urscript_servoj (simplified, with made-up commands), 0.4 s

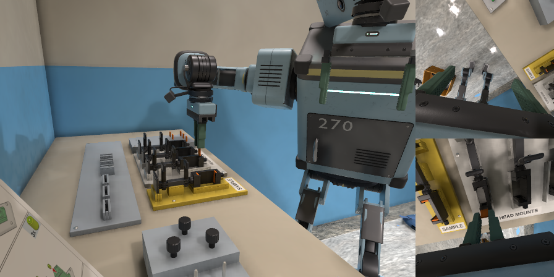R joints -46 92 85 135 95 -95 86, 347 -385 86, 0 -1 -100, -63 -77 0, 15. L joints 148 12 -86 94 116 -97 84, 432 -4 250, 0 0 -100, 0 -100 0, 110. Torso joints 338. Base. Camera 969 -13 300, -84 -47 -27, -49 87 2
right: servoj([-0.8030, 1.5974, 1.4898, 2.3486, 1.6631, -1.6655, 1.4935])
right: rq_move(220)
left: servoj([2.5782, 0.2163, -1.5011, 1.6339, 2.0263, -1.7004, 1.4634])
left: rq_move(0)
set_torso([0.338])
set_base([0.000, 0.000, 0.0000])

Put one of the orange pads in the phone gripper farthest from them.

right: servoj([-0.8181, 1.5945, 1.4668, 2.3539, 1.6359, -1.6389, 1.4940])
right: rq_move(255)
